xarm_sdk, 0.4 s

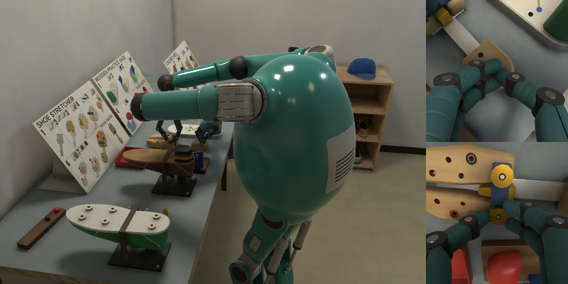R 494 78 54, -2 0 -100, -82 -57 1, 15, tips 0 -17 145, 12 15 147, -12 16 147. L 376 -1 61, 55 -17 -82, -29 -96 0, 0, tips 0 6 145, 12 -3 146, -12 -2 145. Base. Camera -641 1038 834, 60 -64 -48, -73 -68 0
right.set_servo_cartesian([493.8, 78.1, 54.2, 179.4, 0.7, -55.2])
right.set_gripper_position(101)
right.move_thumb(0.0, -16.9, 145.4)
right.move_index(11.5, 14.6, 147.4)
right.move_middle(-11.5, 15.7, 147.1)
left.set_servo_cartesian([375.8, -1.1, 60.6, -179.7, -34.9, -17.2])
left.set_gripper_position(0)
left.move_thumb(0.0, 6.0, 144.9)
left.move_index(11.5, -3.0, 146.0)
left.move_middle(-11.5, -2.1, 145.4)
base.move(0.0, 0.0, 0.0)

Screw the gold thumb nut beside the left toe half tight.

right.set_servo_cartesian([495.0, 77.1, 54.2, 179.0, 0.5, -101.3])
right.set_gripper_position(0)
right.move_thumb(0.0, -8.0, 141.6)
right.move_index(11.5, 6.1, 143.1)
right.move_middle(-11.5, 6.9, 143.5)
left.set_servo_cartesian([375.3, -0.9, 58.1, -179.7, -34.7, -17.3])
left.move_thumb(0.0, 3.0, 143.9)
left.move_index(11.5, -1.0, 145.1)
left.move_middle(-11.5, -1.4, 145.5)
base.move(0.1, 0.2, 0.0)
